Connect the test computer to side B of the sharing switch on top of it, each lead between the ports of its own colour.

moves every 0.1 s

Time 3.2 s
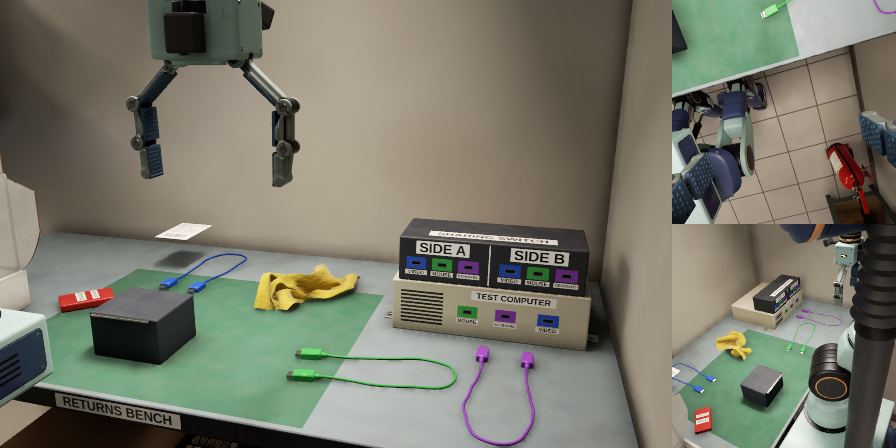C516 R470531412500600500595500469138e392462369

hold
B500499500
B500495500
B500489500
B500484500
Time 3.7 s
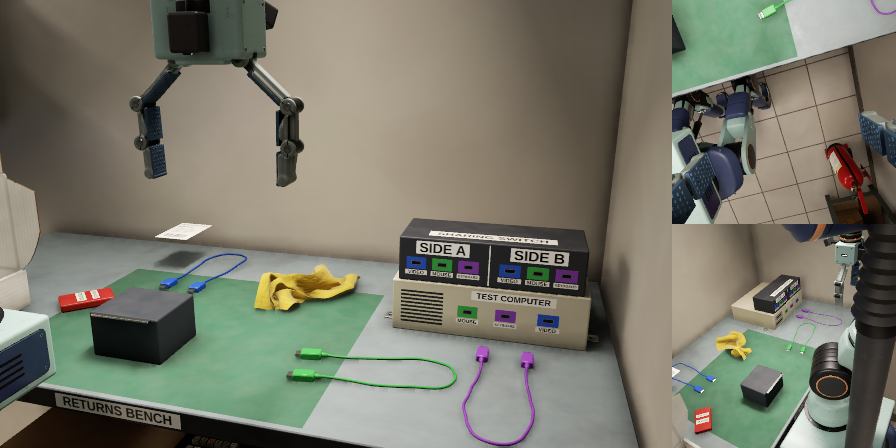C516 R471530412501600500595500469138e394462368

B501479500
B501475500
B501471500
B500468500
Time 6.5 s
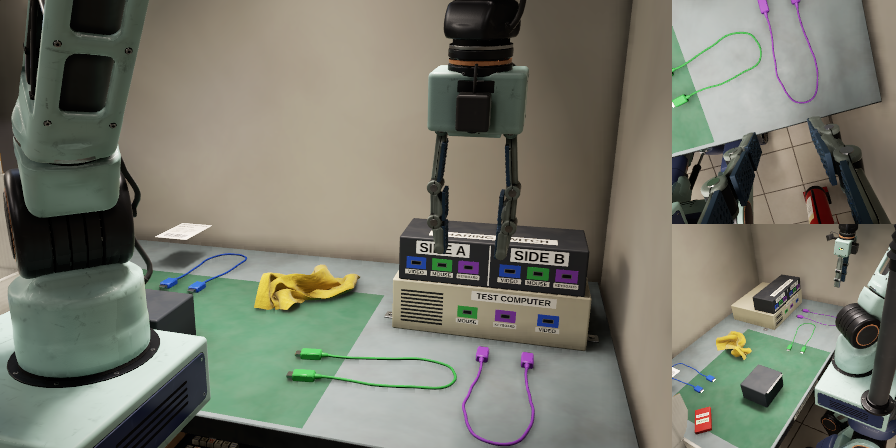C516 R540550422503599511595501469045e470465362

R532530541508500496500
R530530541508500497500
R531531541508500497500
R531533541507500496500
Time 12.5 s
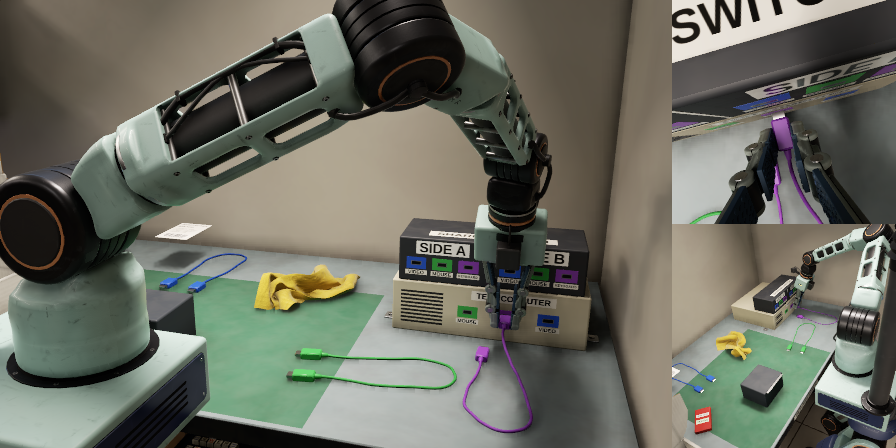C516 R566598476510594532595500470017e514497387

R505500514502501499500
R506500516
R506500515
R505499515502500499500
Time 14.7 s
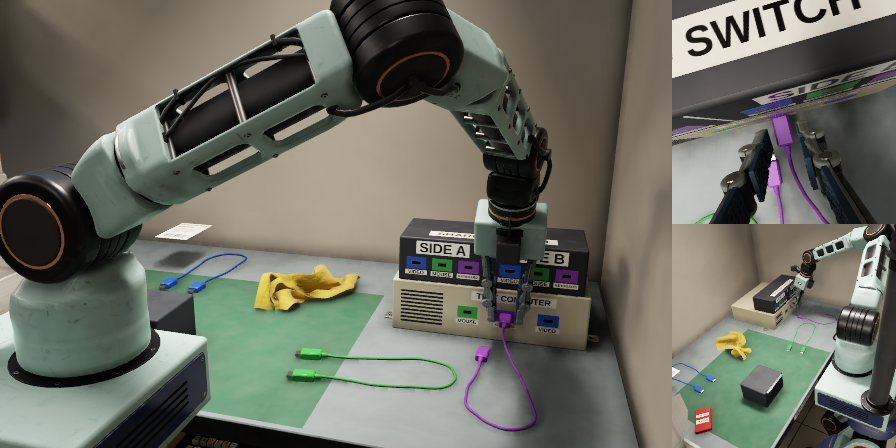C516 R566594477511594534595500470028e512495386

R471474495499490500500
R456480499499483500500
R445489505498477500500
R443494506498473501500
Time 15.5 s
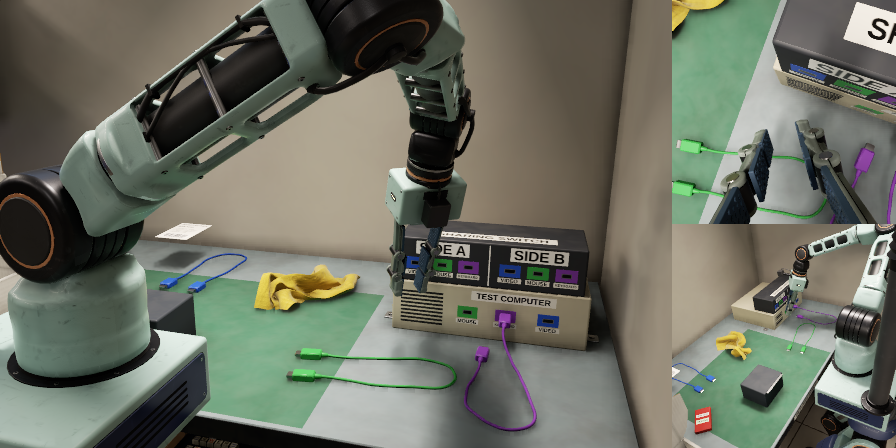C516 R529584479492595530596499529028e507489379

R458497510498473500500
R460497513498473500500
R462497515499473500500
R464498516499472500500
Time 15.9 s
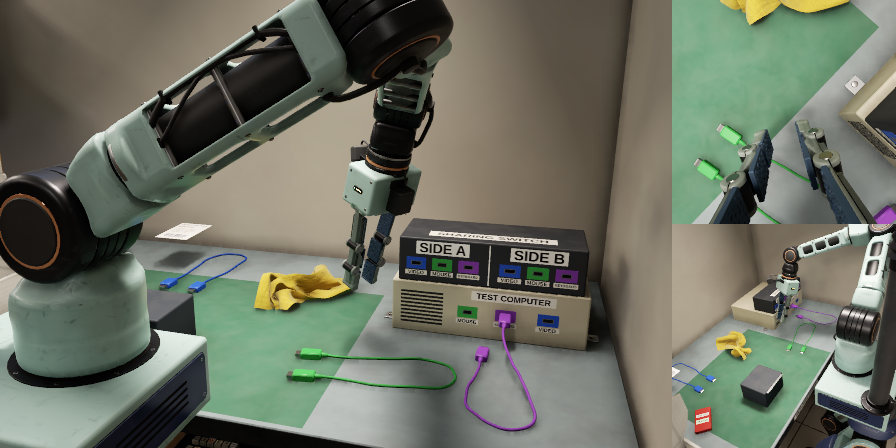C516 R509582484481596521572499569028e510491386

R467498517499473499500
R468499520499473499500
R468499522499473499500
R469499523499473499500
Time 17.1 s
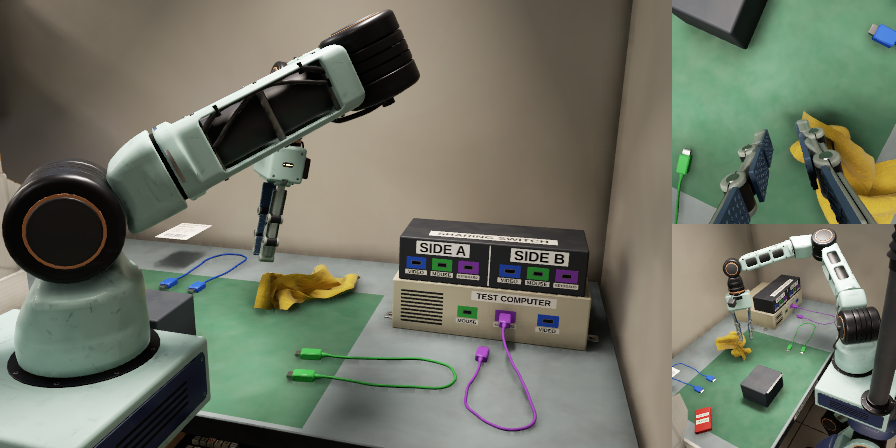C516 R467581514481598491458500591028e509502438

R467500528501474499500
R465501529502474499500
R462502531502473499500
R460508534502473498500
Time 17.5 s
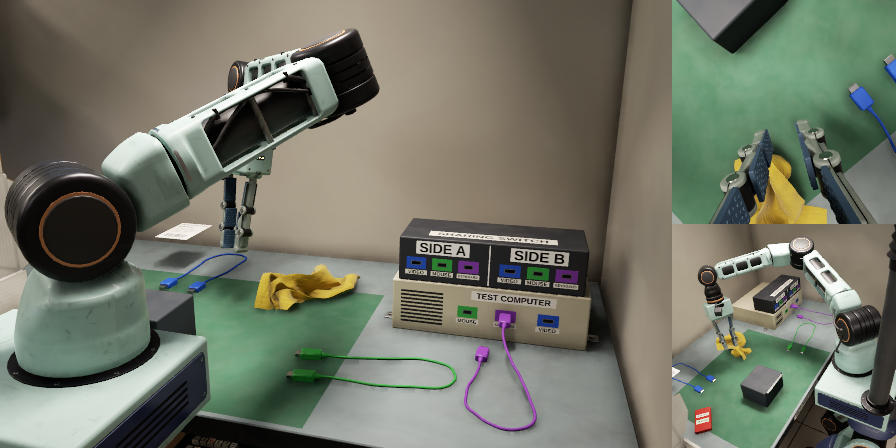C516 R452581527487598486425500566028e499506457

R459514536502474499500
R464521532502478499500
R469525528502482500500e466511530
R479523521502490500500e475506519
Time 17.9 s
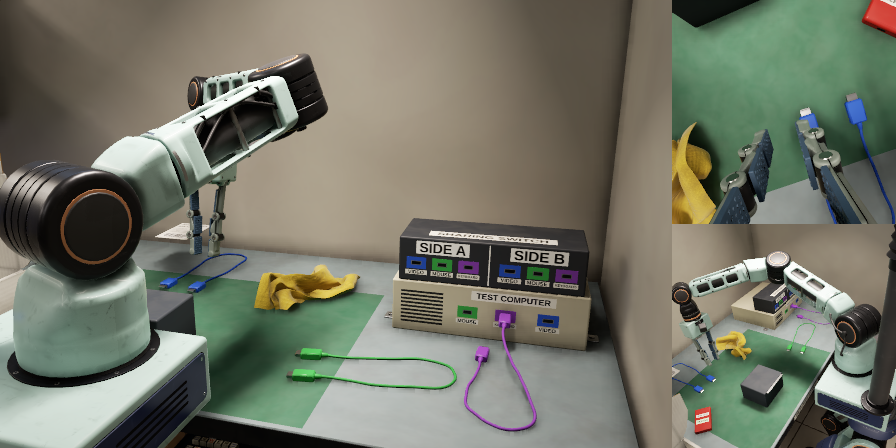C516 R437588539494598484408501540028e482513475

R488516513
R496508505
hold
hold
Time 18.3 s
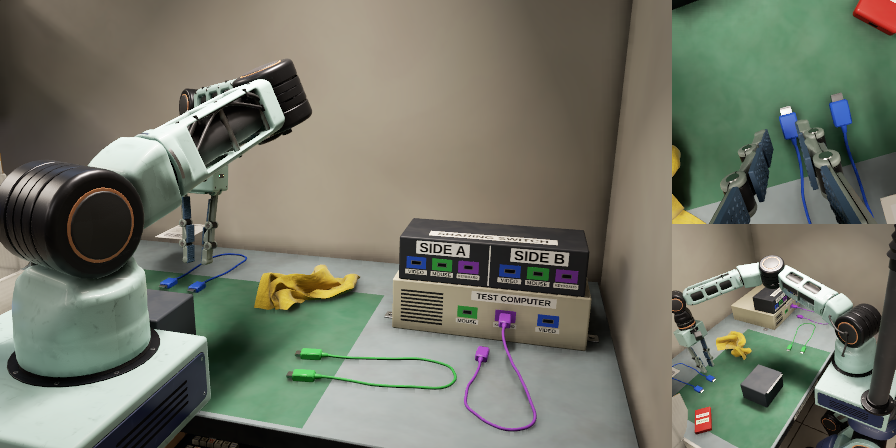C516 R433594544494599485406500535028e478515478

hold
R500504501500500500508
R499509502
R498516503
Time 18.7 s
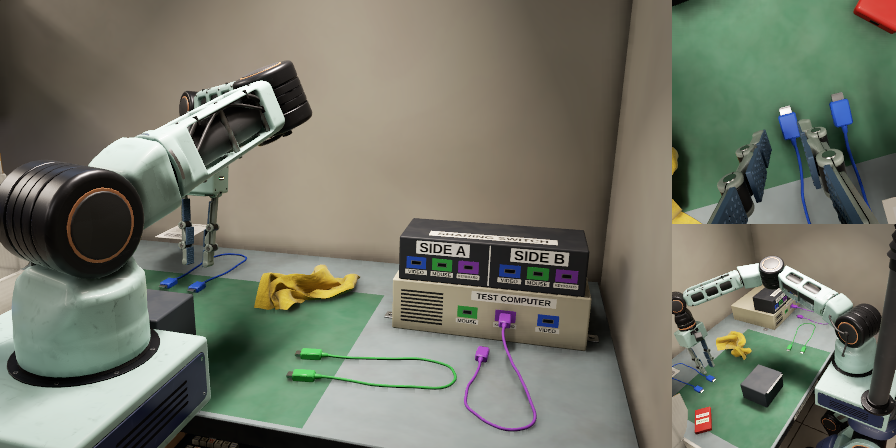C516 R432596544494599485406500535036e478516478

R498522503501500500500
R499524502
R499522501
R500516500
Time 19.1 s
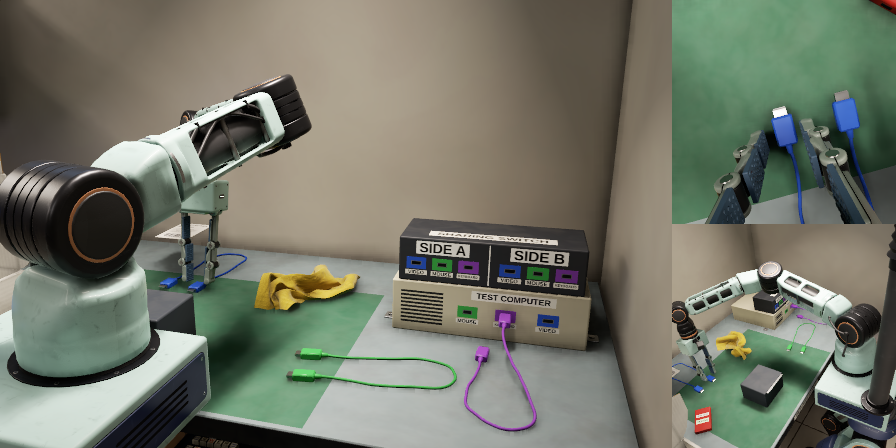C516 R432605545494599485406500535036e478521479

R500511500
hold
hold
R500502500500501500464
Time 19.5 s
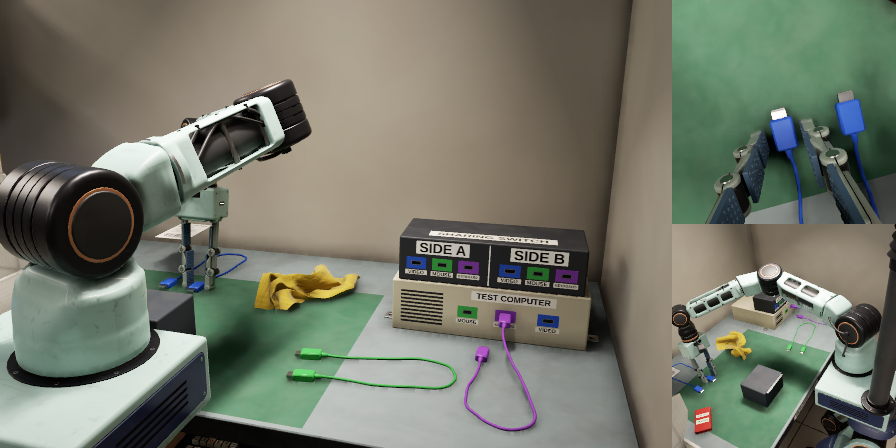C516 R432608545495599486406500535036e478522480

hold
hold
hold
R499501500
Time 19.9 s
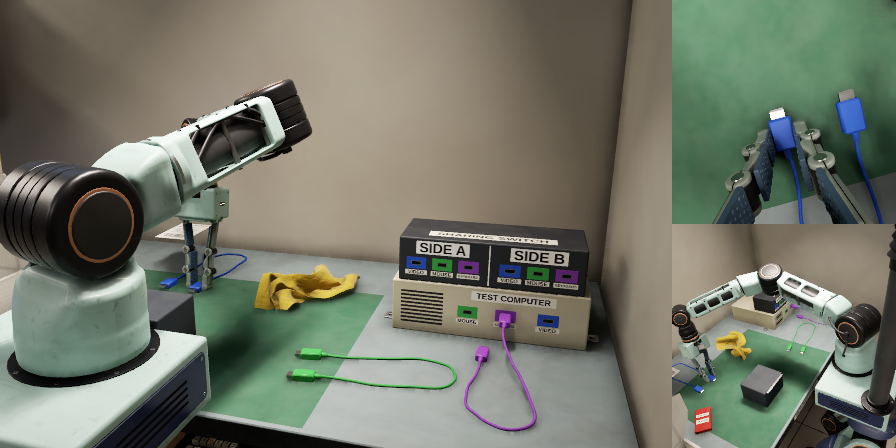C516 R432608545495599486407500536021e478522480

hold
hold
hold
R499492499e498489499
R499481497e498479496
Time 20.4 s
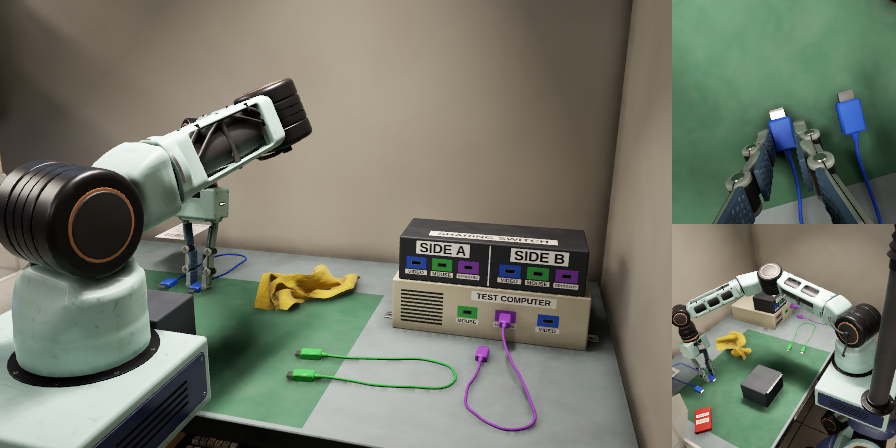C516 R432607545494599486406500535021e478520479

R500464494500504500500e500471492
R501453492500509500500
R500443491499512500500
R500438489499515500500
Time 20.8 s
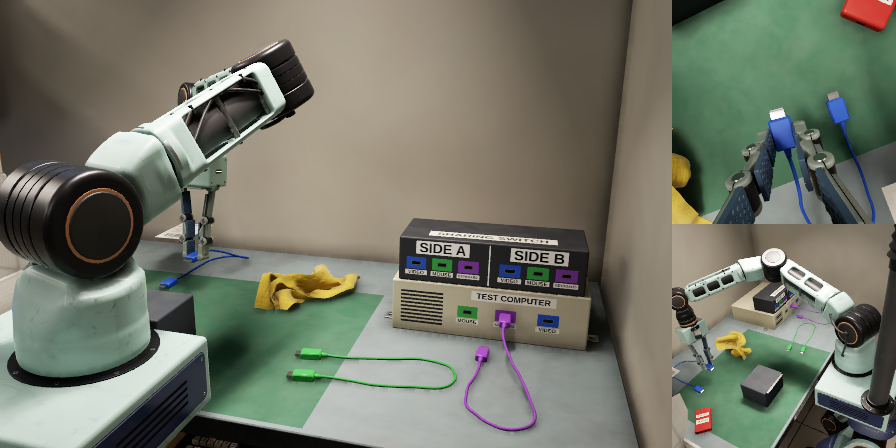C516 R432591542493599487410500543021e479507474

R500437489499516500500e503471484
R500437489499517500500
R501439490499519500500
R501439487500521500500
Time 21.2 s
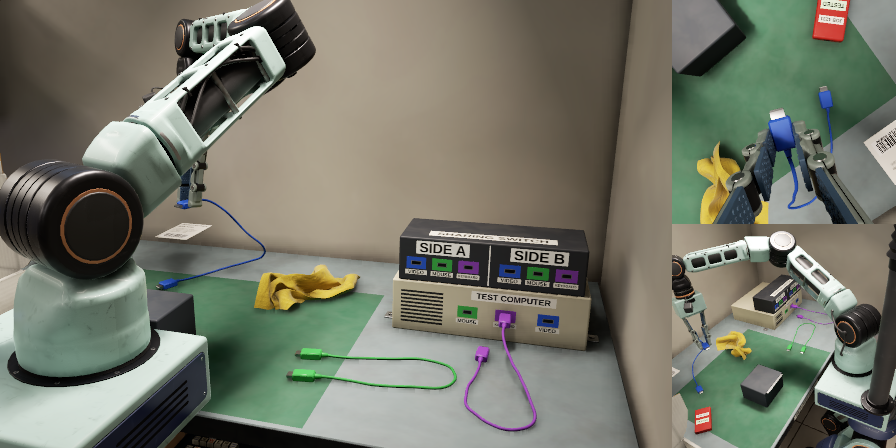C516 R432560537490599489426500568021e479493467

R505448475500521500500
R510458462499521500500
R515474451499522501500
R518488443499524501500
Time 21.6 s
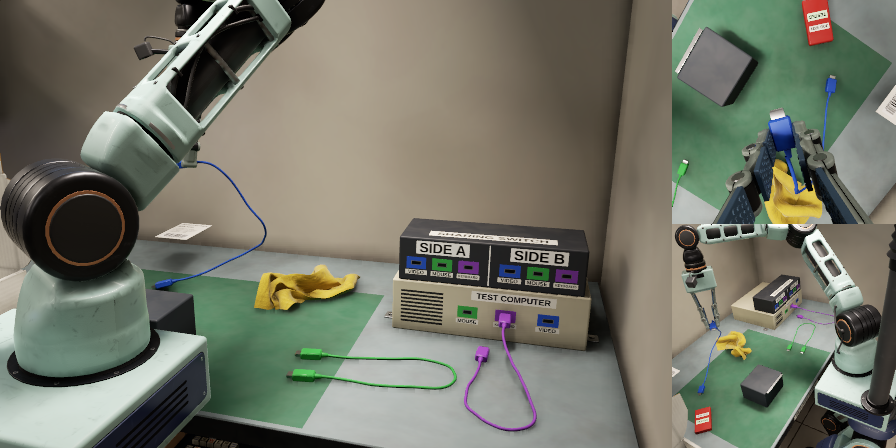C516 R436541522487599494452499588021e485479448

R520496440499525500500
R521498439499526500500
R523500441498526501500
R526501446498526501500
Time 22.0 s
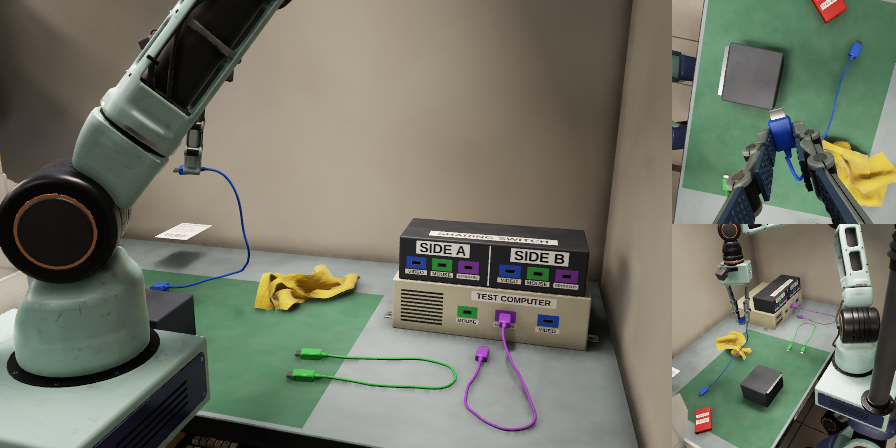C516 R445540496485599500489499599021e490468416

R535504452498526500500
R545508458499527500500e503503439
R553512470499526500500e503508451
R557516480499526500500e500507463
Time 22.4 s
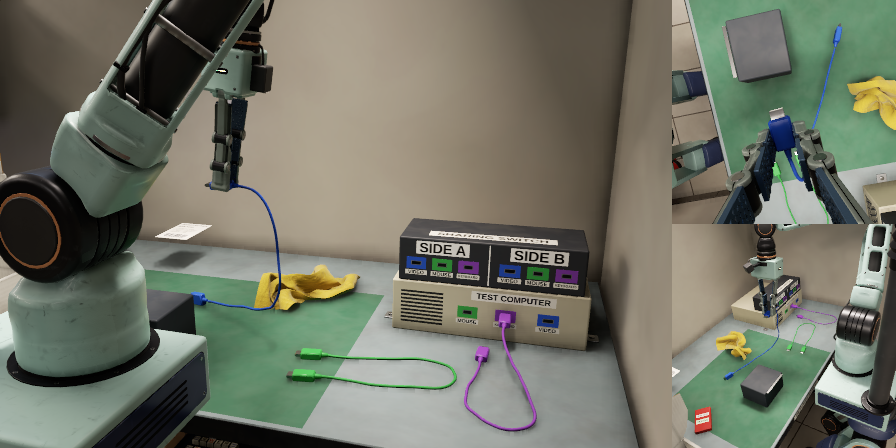C516 R463543479485599505528499596021e490468389

R559518485499527500500
R560519488500527499500
R561519489500527499500
R561519490500527499500e498502490
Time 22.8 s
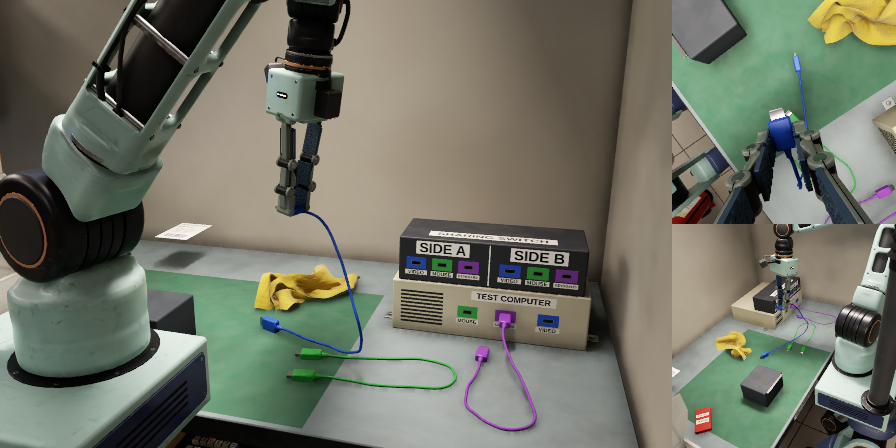C516 R489551473487599510564501577021e489469380

R561519491500527498500e501503494
R561519491500526498500
R561519492500525499500
R561519493500525499500
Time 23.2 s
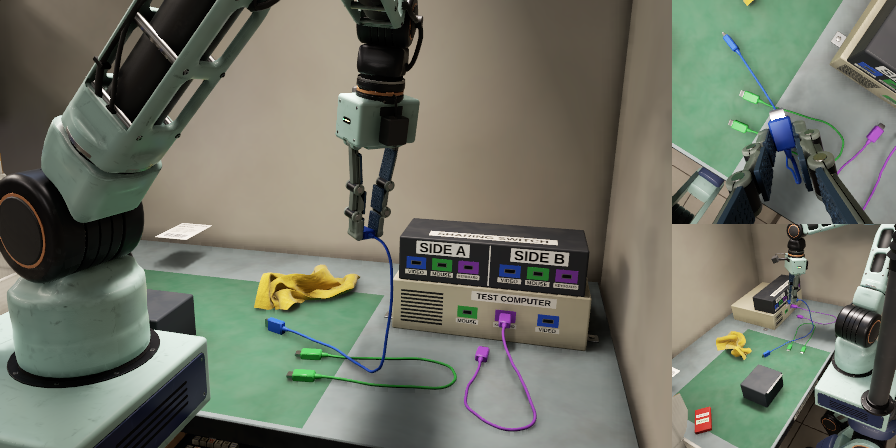C516 R512558469492599513586501550021e491471379

R562519493500524498500
R562518494500523498500
R561519494500521499500
R561519494500520499500
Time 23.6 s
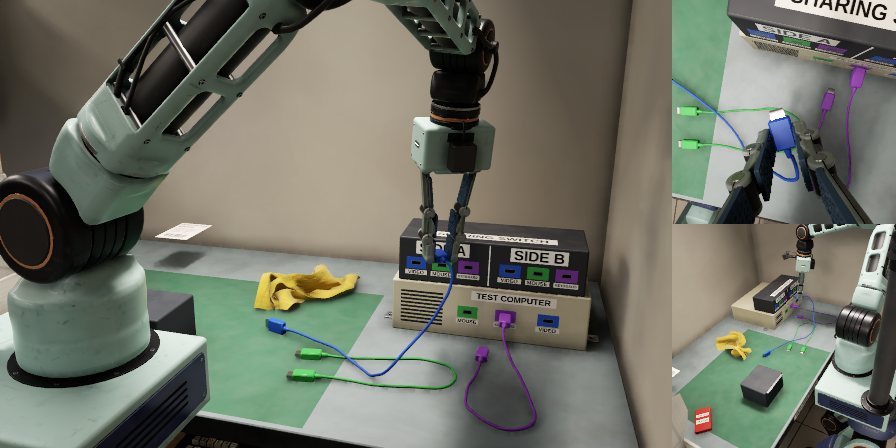C516 R541568466497599514599501513021e499477383

R561519494500519498500
R561521494500519498500
R557527497500517498500
R551534501500515498500
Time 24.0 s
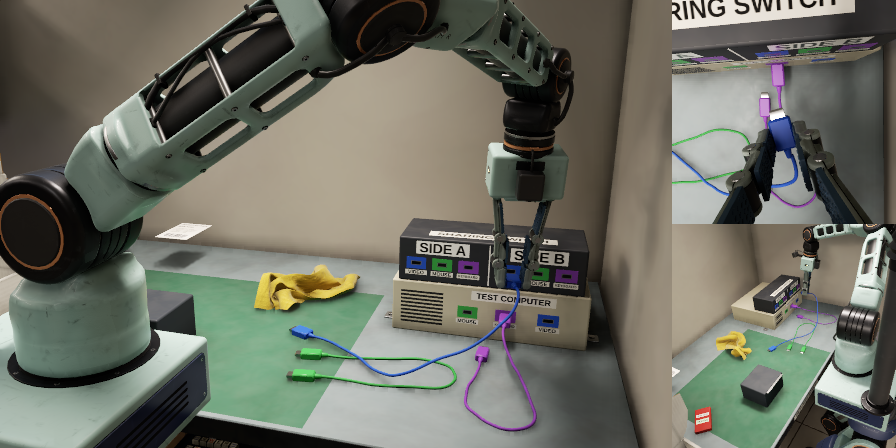C516 R567577463501599514599501486021e509488389

R540542506500513499500
R527546510500511499500
R515538511500506498500
R506526509
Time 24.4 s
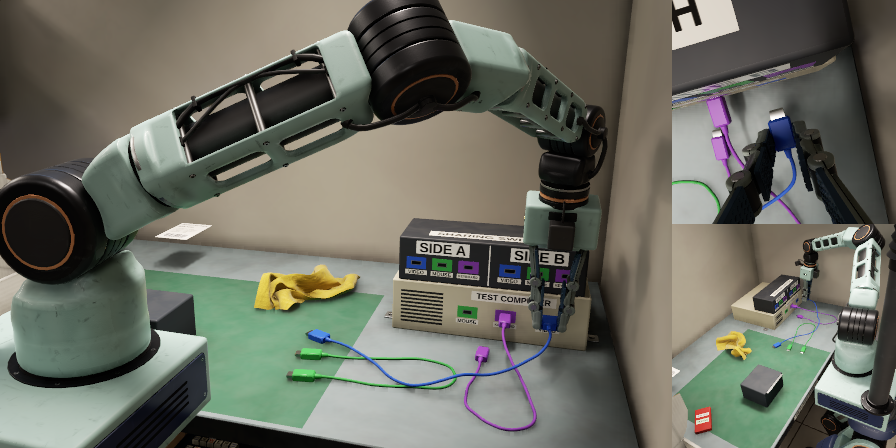C516 R580595466504599513595501470021e517501396

R501513505
R500505502
hold
R500500501
hold
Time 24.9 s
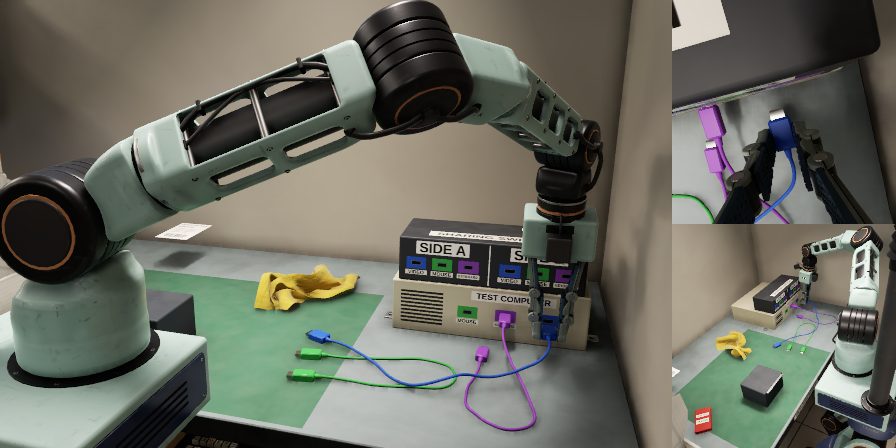C516 R580598467505599514596500470021e518503397

hold
R500500503501501500500
R501500505
R502500506501500500500
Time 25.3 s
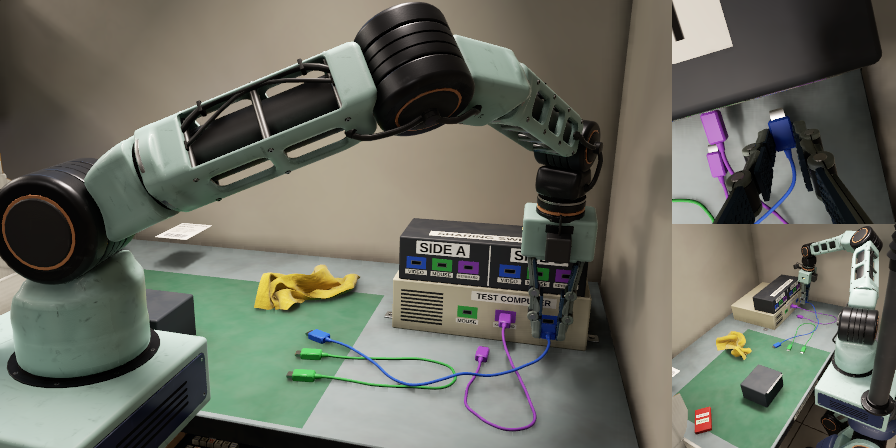C516 R580598468505599515595500470021e518503398

R503500507501500500500
R502500507
R501500507
R502500506
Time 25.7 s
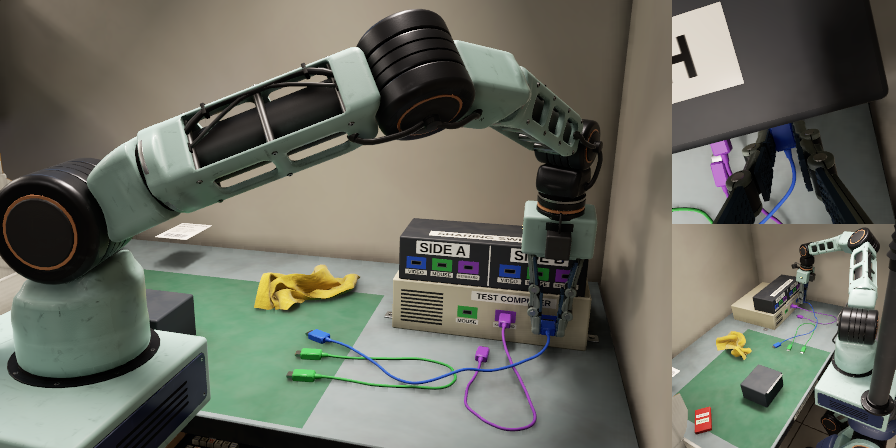C516 R581598471505599515595500469021e518505400

R502500505
R502500506
R502500509
R503500512
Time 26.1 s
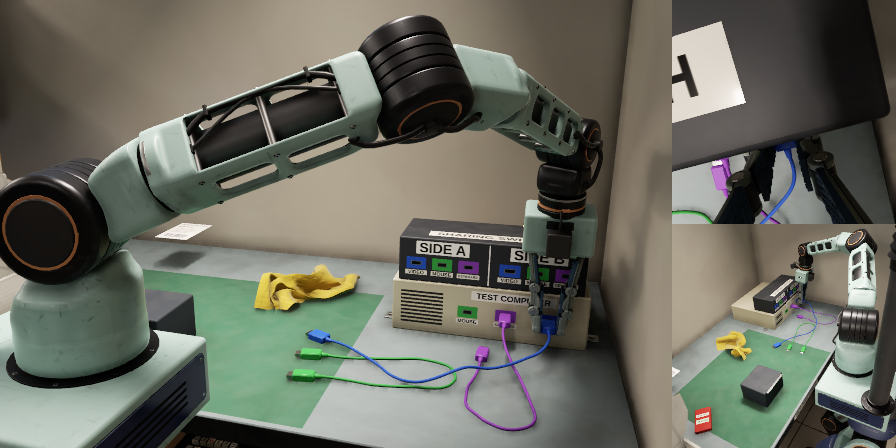C516 R582598472504599514595500469021e519506402

R505500516
R505500517
R505500517
R505500516503500498500
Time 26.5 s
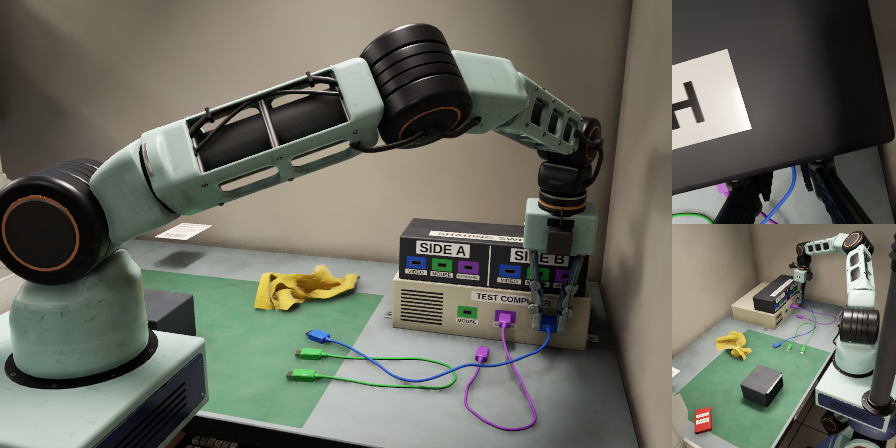C516 R582598474503599513595501469021e519508405

R505500515
R503500510
R502500505
R500500502
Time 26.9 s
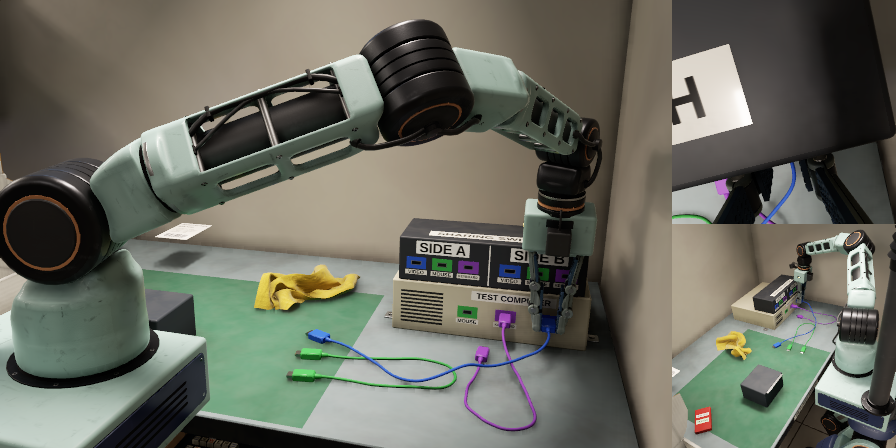C516 R582598474504599514595500469021e519507404

R500500500
R500500500
hold
hold
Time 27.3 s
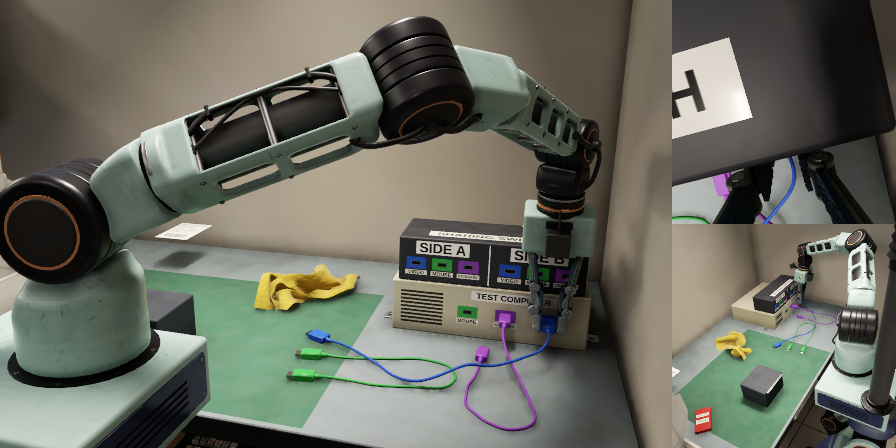C516 R582598474505599515595500469021e519506402

R500500501500500500511
hold
hold
R500500500
hold
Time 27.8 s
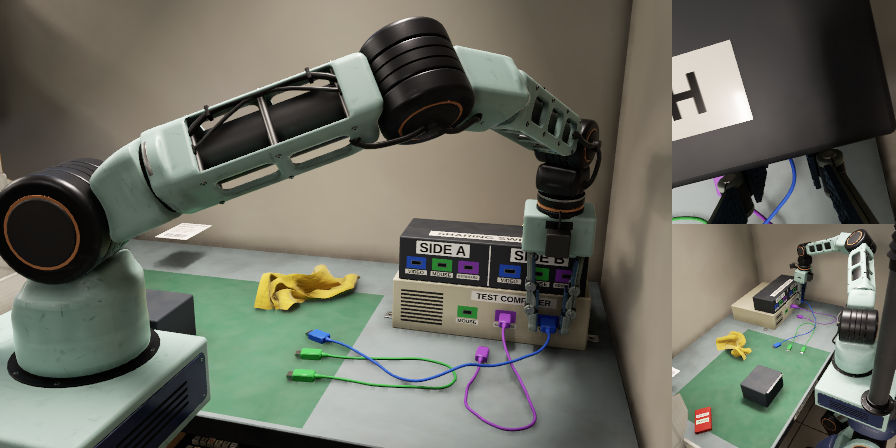C516 R582598474505599515595500469032e519506402

hold
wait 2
R500494499
R498486497501500500500
R490478494503501499500
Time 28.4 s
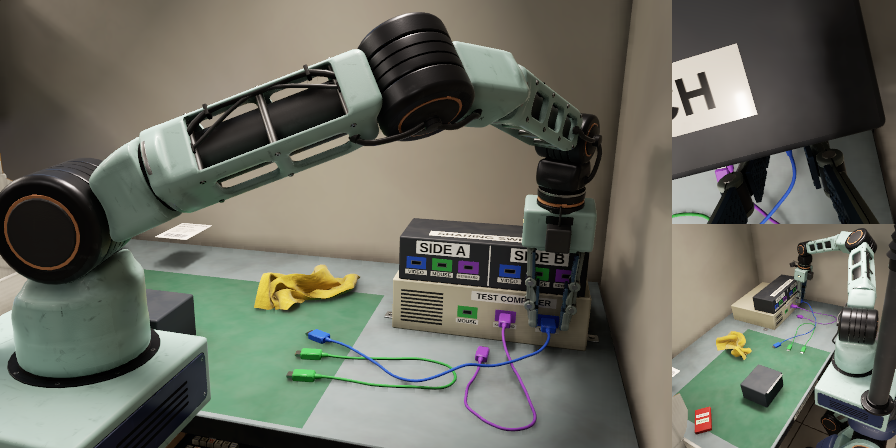C516 R582595473505599516595500469032e518504401

R479476492506501498500e485469473
R466485492511502496500
R456498492515504495500
R453507492516504496500
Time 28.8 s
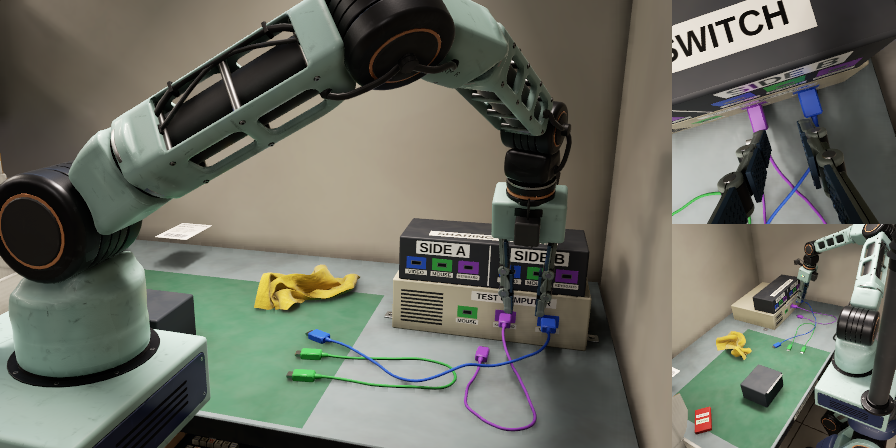C516 R569589470512595530594499466032e509490385

R455510493514503496500
R466511495509501498500
R479511497
R491508499
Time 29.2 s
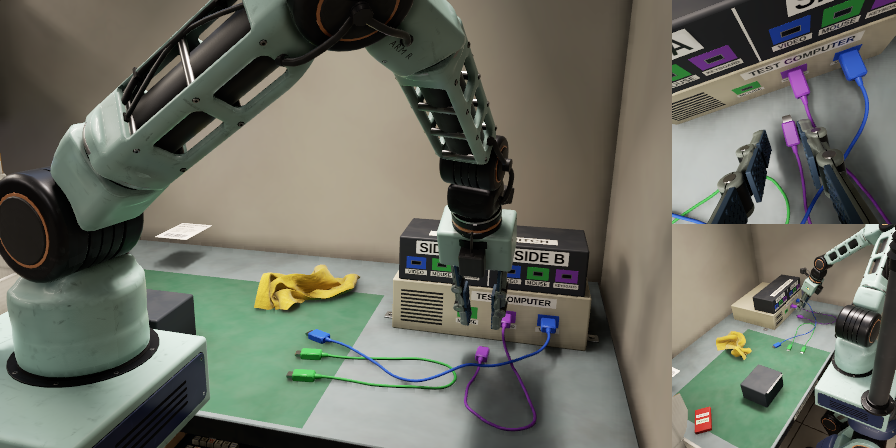C516 R554593468517589542593500463032e502484376

hold
R499501500500500500500
R500500500
hold
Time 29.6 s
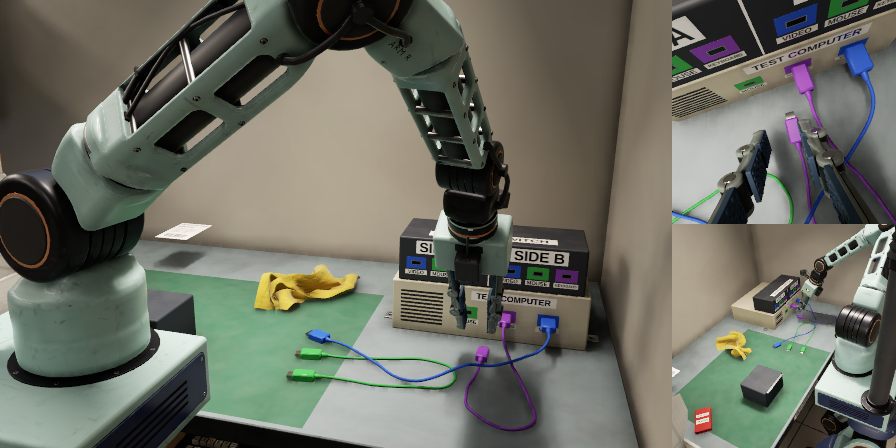C516 R553594468517589542593500463032e502484376

R500500500500500500494
R501505500
R502511500
R504519501500499500500
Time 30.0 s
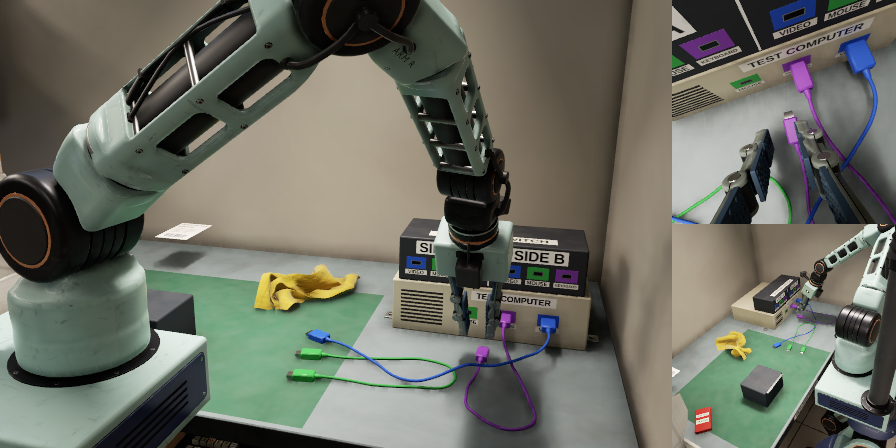C516 R553598468517589543593500463026e503485376

R506527501
R506526501
R504519501
R502510500499500500500
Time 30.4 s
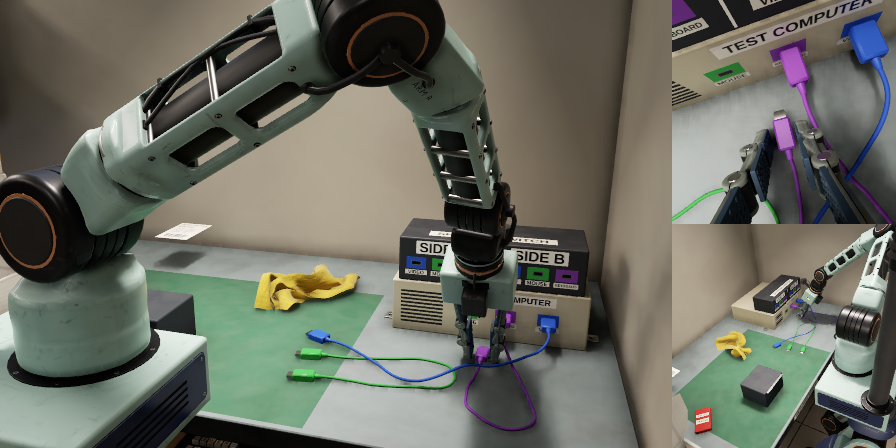C516 R555607468516589543593500464026e508491379

hold
hold
R500502500500500500490
R500502500500500500490
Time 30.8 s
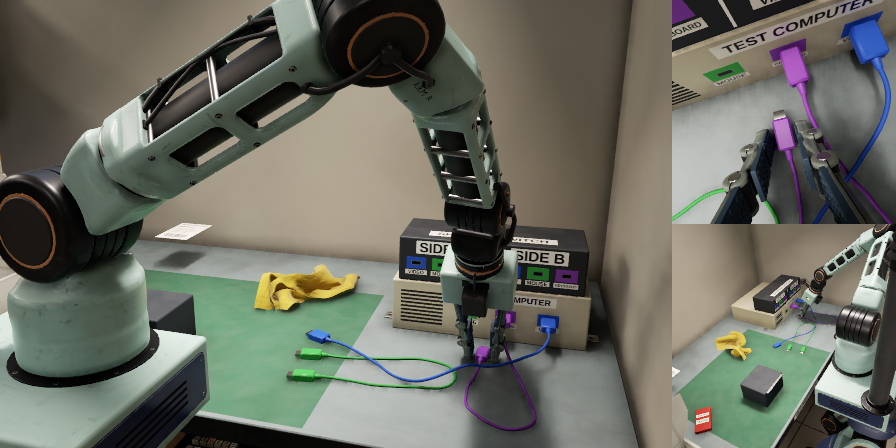C516 R555607468516589542593500464022e508491379

R500502500500500500475
hold
hold
hold
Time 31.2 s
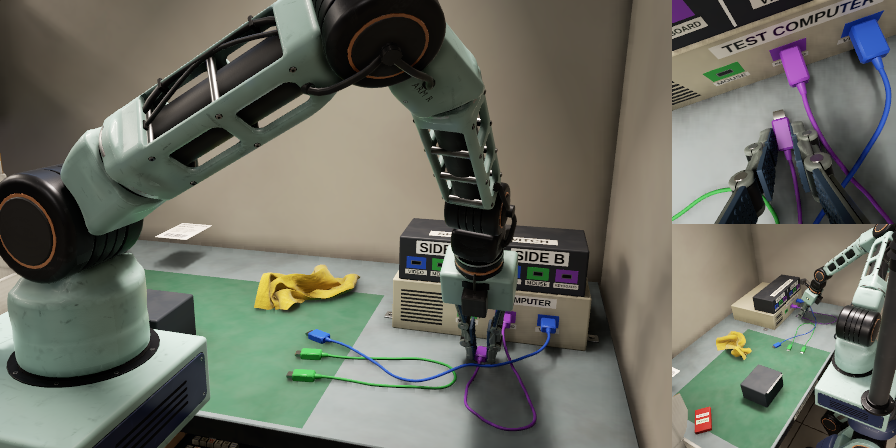C516 R555607468516589542593500464017e508491379

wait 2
R500494499
R499484500
R496469500500499500500
R497457500
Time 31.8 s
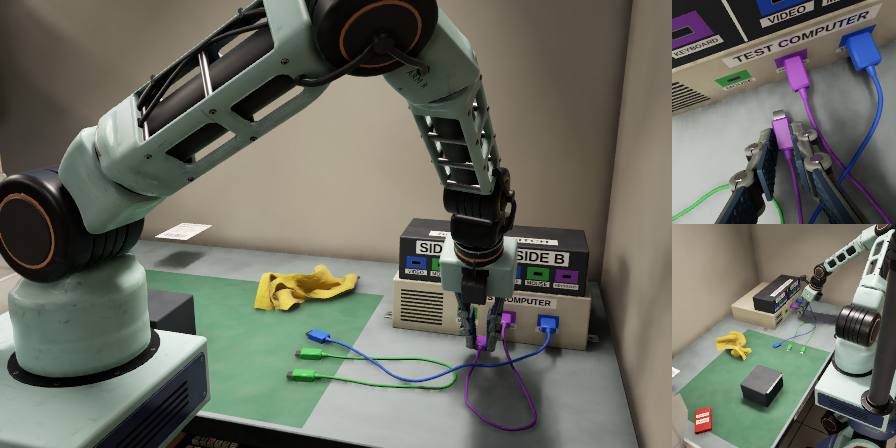C516 R555600468516589542594500465017e505488377

R505450498500498500500
R517450496500497501500
R535464493500497501500
R550478491500498500500
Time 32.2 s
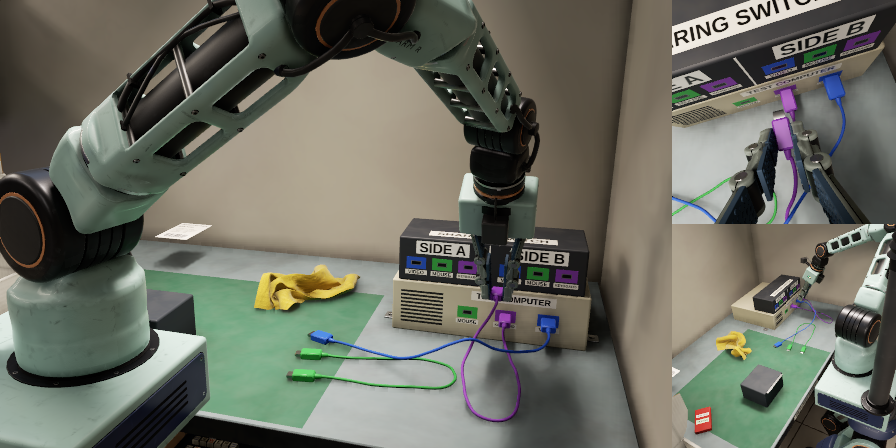C516 R562581466515590542595500468017e502487371

R553490492500498500500
R549495493
R536500498
R521503501500500499500
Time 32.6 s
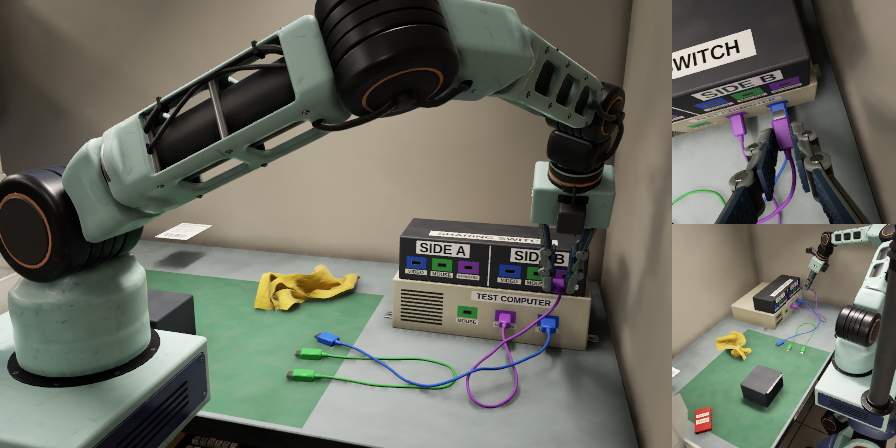C516 R582578464512590543595501470017e511498374

R510502501
hold
hold
hold
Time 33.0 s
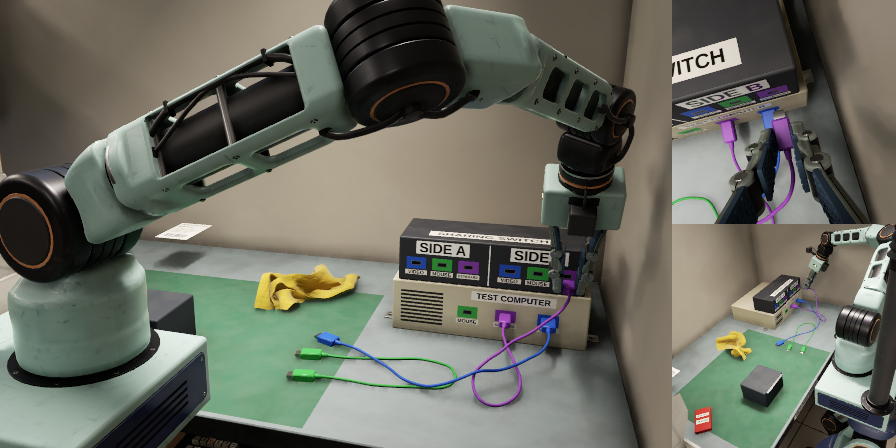C516 R585578464513590543595500470017e512499376

R500500502
R501499505501500499500
R502499508
R502500508
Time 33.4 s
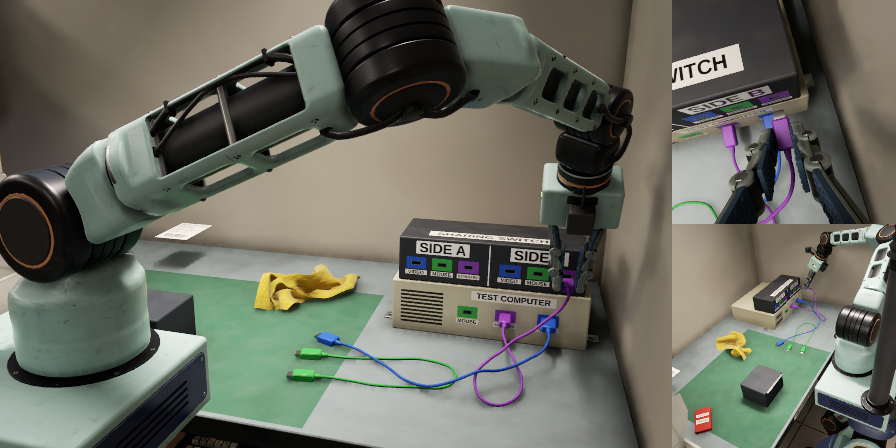C516 R585578466514589543595500470017e512499376

R502500508
R502500507
R502500505
R502500505
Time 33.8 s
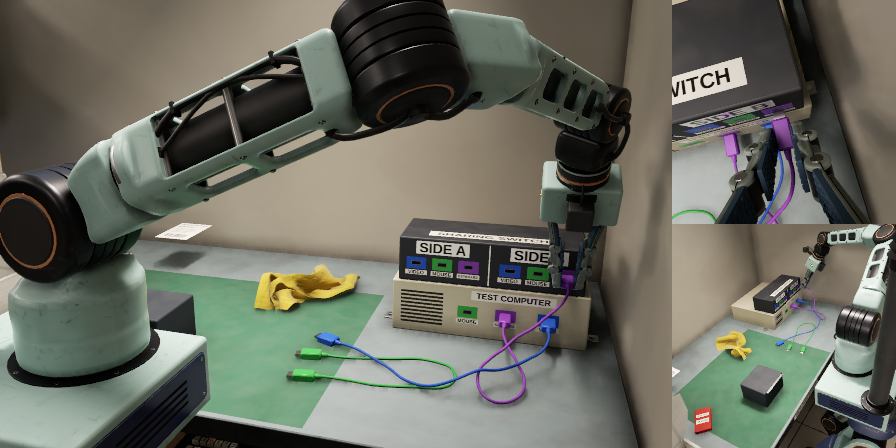C516 R586578469514589543595500470017e513500379

R502500506
R503499508
R504500512
R505500515
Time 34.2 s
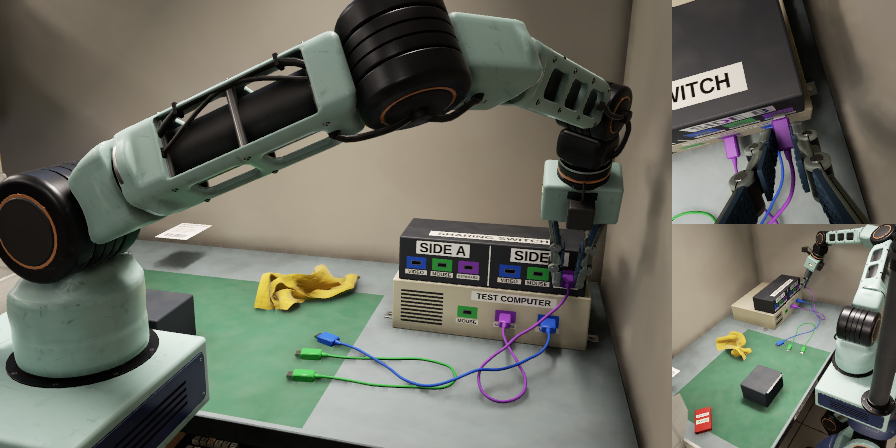C516 R586578470513590542595500470017e514500382

R506500517
R506500519
hold
R505500514
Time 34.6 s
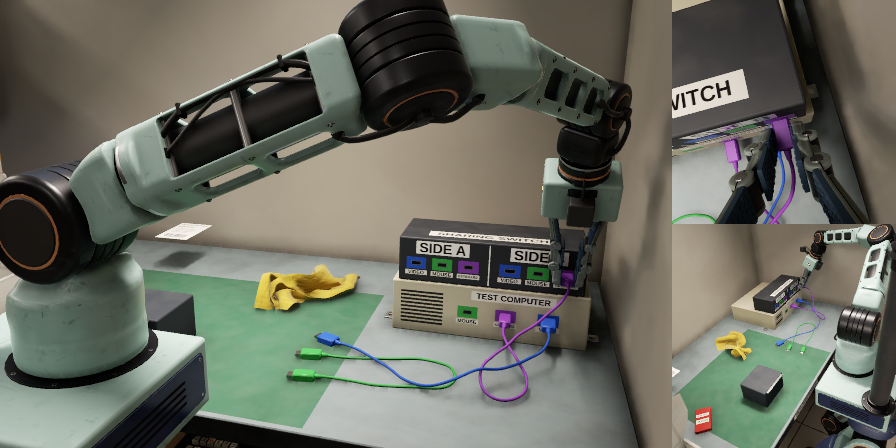C516 R587578471513590541595500470017e515501384

R503500510
R501500505
R500500501
R500500499
